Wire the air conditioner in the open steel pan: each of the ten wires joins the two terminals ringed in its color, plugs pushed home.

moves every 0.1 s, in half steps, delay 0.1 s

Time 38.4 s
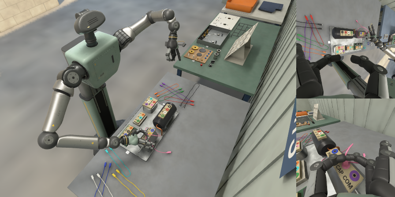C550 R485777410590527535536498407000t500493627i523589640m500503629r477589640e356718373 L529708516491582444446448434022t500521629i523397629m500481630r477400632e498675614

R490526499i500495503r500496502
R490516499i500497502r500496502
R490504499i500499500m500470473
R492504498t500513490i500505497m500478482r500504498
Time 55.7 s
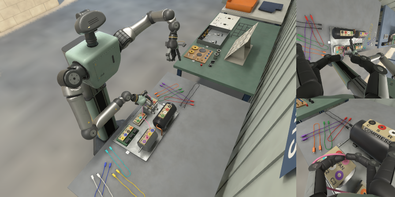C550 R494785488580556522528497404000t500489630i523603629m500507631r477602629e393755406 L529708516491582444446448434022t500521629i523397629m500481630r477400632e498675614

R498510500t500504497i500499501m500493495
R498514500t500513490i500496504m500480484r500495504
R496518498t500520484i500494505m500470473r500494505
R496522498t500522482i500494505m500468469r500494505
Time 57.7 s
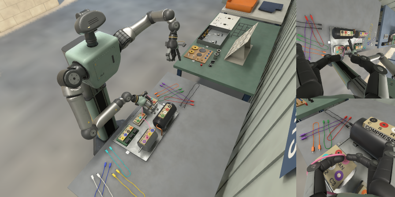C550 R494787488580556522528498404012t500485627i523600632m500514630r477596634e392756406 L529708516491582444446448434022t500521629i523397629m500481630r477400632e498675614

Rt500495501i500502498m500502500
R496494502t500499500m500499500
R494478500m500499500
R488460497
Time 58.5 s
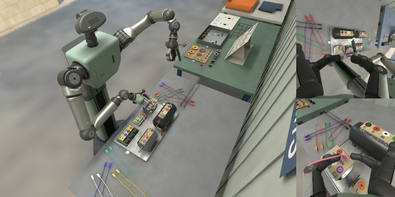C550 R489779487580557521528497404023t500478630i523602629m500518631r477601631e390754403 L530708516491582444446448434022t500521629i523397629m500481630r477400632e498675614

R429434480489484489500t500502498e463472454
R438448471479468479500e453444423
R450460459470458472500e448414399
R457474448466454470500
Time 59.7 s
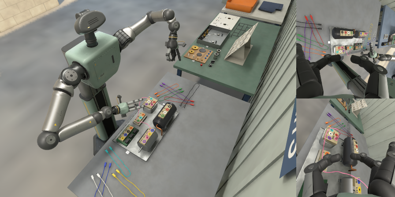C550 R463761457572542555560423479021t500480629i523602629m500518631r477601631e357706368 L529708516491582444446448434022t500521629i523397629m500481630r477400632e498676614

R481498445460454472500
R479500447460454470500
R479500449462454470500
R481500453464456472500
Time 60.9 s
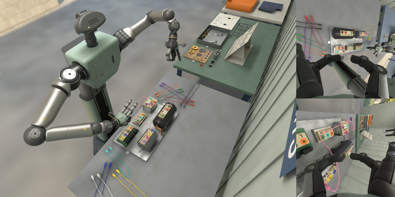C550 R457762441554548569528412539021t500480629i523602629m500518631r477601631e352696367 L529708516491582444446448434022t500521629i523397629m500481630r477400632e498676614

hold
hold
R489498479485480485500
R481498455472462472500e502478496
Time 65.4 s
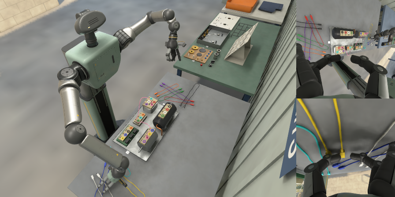C550 R425811354467593518440495420021t500480629i523602629m500518631r477601631e401693366 L529708516491582444446448434022t500521629i523397629m500481630r477400632e498676614

R489506485500486500500
R496510498
R500510504
R498508502
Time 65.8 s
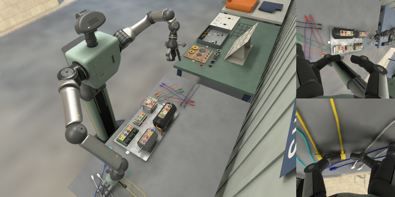C550 R423813351465592516447495415021t500480629i523602629m500518631r477601631e402694367 L529708516491582444446448434022t500521629i523397629m500481630r477400632e498676614

R498504502
hold
Rt500499501
Rt500502501m500497500r500502498
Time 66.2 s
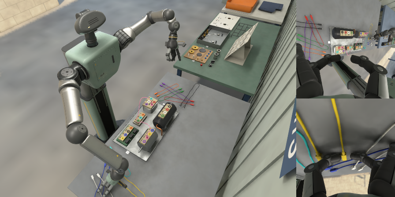C550 R423813351465593516447495415020t500480628i523603628m500518631r477601631e402694367 L529708516491582444446448434022t500521629i523397629m500481630r477400632e498676614

Rt500504501m500495500
Rm500495500
Rt500504501m500495500r500502498
Rm500495500
Rt500503501m500495500
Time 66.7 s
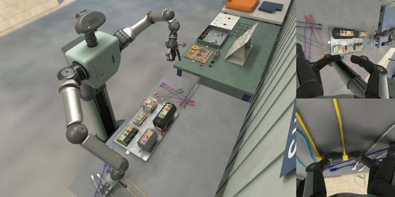C550 R423813352465593516447495415012t500484628i523603628m500513631r477600631e402694367 L529708516491582444446448434022t500521629i523397629m500481630r477400632e498676614

Rt500499500m500499499
Rt500500499i500496503m500496497r500501499
Rt500501499i500494505r500497502
Rt500503499i500494505m500495497r500495504
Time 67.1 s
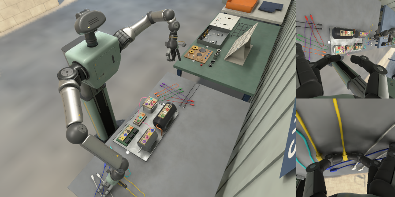C550 R423813351465593515447494415009t500484628i523602629m500511630r477598633e402694367 L529708516491582444446448434022t500521629i523397629m500481630r477400632e498676614

Ri500494505m500496498r500495504
Ri500494505r500497502
Ri500494505
Rm500495498
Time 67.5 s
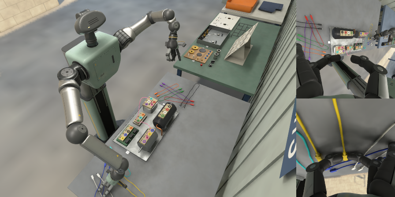C550 R423813351465593515447494415008t500485628i523601630m500511630r477591639e402694367 L529708516491582444446448434022t500521629i523397629m500481630r477400632e498676614

Ri500494505
R496492502t500506497m500491495r500504497
R498474502t500510494m500484490
R500446502502504498500t500511494i500494505m500483489r500503498
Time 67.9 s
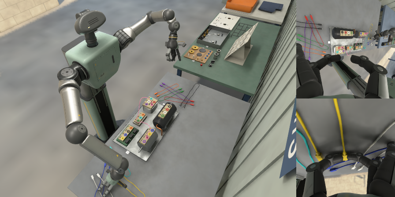C550 R423811351465592515447494415007t500486628i523597634m500510630r477588640e401692366 L529708516491582444446448434022t500521629i523397629m500481630r477400632e498676614

R502422502504512496500t500507497i500494505m500488494r500501499
R506404502504522494500t500505498i500493505m500491496
R512396503506530492500i500493504m500490495
R518388505507536490500t500507496i500495503m500488493
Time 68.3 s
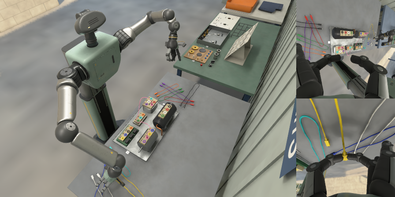C550 R425792352473594522435499424007t500486628i523589639m500510630r477585642e391682363 L529708516491582444446448434022t500521629i523397629m500481630r477400632e498676614

R522390505509540489500t500508495i500494504m500486491
R526388505511544485500t500510495i500493504m500484490e450454499
R524392507515548483500t500511493i500495503m500482488r500504497e444456501
R522392507519550481500t500512493i500498501m500480487e438468504
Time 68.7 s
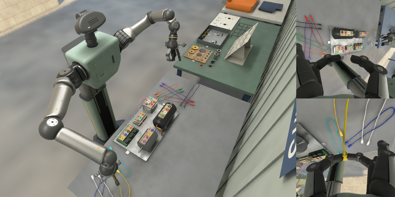C550 R430771353489594533417510445007t500486628i523583643m500510630r477585643e381674362 L529708516491582444446448434022t500521629i523397629m500481630r477400632e498676614

R518394505521548479500i500498501
R516394503523548477500t500513492m500479486e424490508
R512398503527548476500e427494512
R510396503529546476500
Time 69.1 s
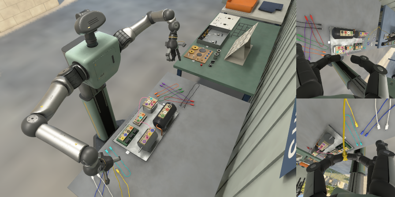C550 R436746355523585548406533487006t500486628i523581644m500510630r477584643e361669364 L529708516491582444446448434022t500521629i523397629m500481630r477400632e498676614

R508392504529544478500
R504386504529542480500t500512494i500499500m500481488
R502386504529538484500t500513493m500480487r500505497
R500386502529534486500t500513492i500499500m500479486
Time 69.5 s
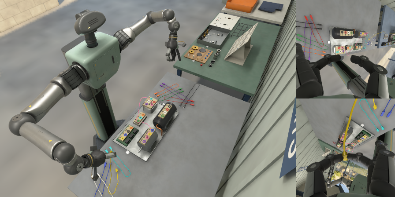C550 R438725355548571552412544520006t500486628i523580644m500510631r477584643e349672367 L529708516491582444446448434022t500521629i523397629m500481630r477400632e498676614

R500388502527530490500i500498501
R500386502526528493500m500479485
R500386502526526493500t500511493i500498501m500481487
R498394504526524495500t500512492m500480486
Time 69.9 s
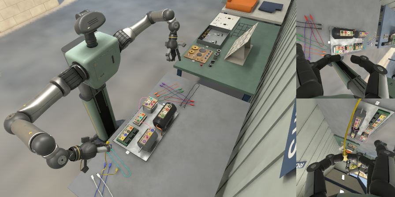C550 R439700355564557552423543548006t500486628i523578645m500510631r477588641e341674370 L529708516491582444446448434022t500521629i523397629m500481630r477400632e498676614

R498398504526520495500t500513492m500479485
R498414502522516497500t500512493m500481487
R498432502516512499500t500513492m500479485
R500454502510508499500
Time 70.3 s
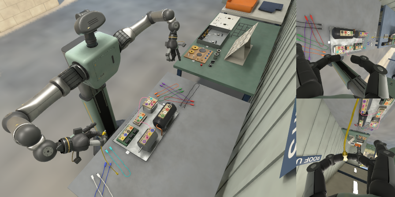C550 R439678355573546550433534566006t500486628i523578645m500510631r477588640e339673371 L529708516491582444446448434022t500521629i523397629m500481630r477400632e498676614

R500482502t500511493m500481487
Rt500508496i500498500m500486492r500499500
Rt500506497m500489494
hold
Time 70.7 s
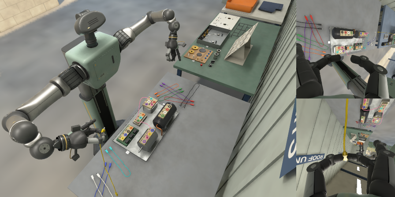C550 R439676355574545550434533568006t500486628i523576646m500510631r477587641e339673371 L529708516491582444446448434022t500521629i523397629m500481630r477400632e498676614

Ri500501500r500503498
hold
R498498502
hold
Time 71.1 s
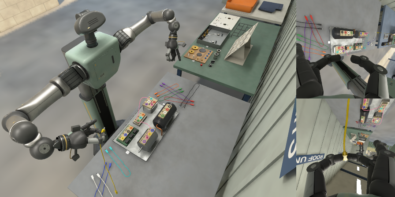C550 R439676355574545550434533568007t500486629i523577645m500510631r477584643e339673371 L529708516491582444446448434022t500521629i523397629m500481630r477400632e498676614

hold
hold
hold
hold
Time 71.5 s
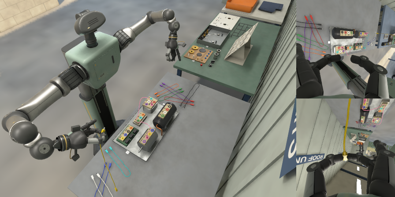C550 R439676355574545550434533568007t500486629i523577645m500510631r477585643e339673371 L529708516491582444446448434022t500521629i523397629m500481630r477400632e498676614

hold
hold
hold
hold
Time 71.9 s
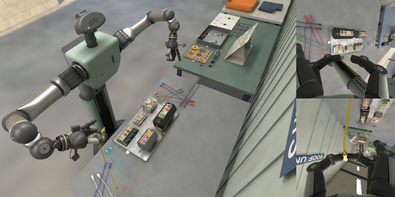C550 R439676355574545550434533568007t500486629i523577645m500510631r477585642e339673371 L529708516491582444446448434022t500521629i523397629m500481630r477400632e498676614

hold
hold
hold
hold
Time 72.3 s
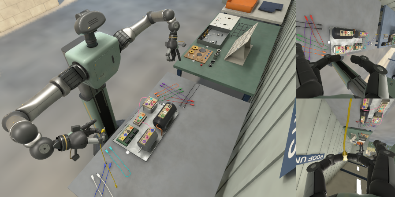C550 R439676355574545550434533568007t500486629i523577645m500510631r477585642e339673371 L529708516491582444446448434022t500521629i523397629m500481630r477400632e498676614

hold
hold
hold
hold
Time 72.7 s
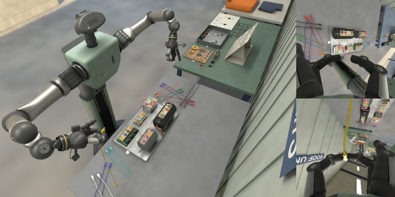C550 R439676355574545550434533568007t500486629i523577645m500510631r477585642e339673371 L529708516491582444446448434022t500521629i523397629m500481630r477400632e498676614

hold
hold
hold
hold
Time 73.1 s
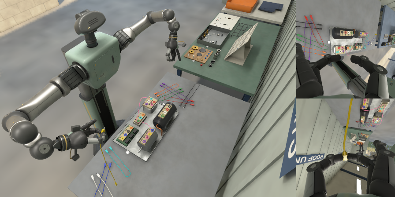C550 R439676355574545550434533568007t500486629i523577645m500510631r477585642e339673371 L529708516491582444446448434022t500521629i523397629m500481630r477400632e498676614

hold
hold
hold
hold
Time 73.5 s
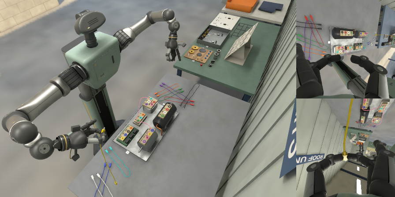C550 R439676355574545550434533568007t500486629i523577645m500510631r477585642e339673371 L529708516491582444446448434022t500521629i523397629m500481630r477400632e498676614

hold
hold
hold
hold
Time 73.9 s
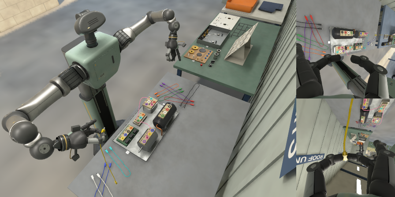C550 R439676355574545550434533568007t500486629i523577645m500510631r477585642e339673371 L529708516491582444446448434022t500521629i523397629m500481630r477400632e498676614

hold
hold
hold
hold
